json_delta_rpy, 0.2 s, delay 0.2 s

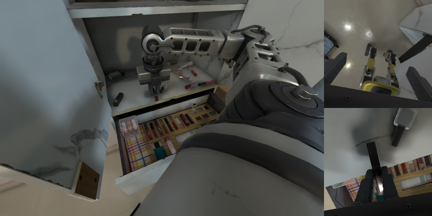R 368 -341 1019, 13 -10 -99, -54 -84 2, 15. L 385 165 1270, 0 -2 -100, 9 -100 2, 110. Base. Head -50 45. Camera 92 -63 1314, 45 -54 -71, -77 -64 0

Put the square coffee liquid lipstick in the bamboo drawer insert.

{"right": {"position": {"x": -22.9, "y": -2.8, "z": -28.4}, "rotation": {"roll": 1.5, "pitch": 0.8, "yaw": 1.3}, "grip": 0.09}}
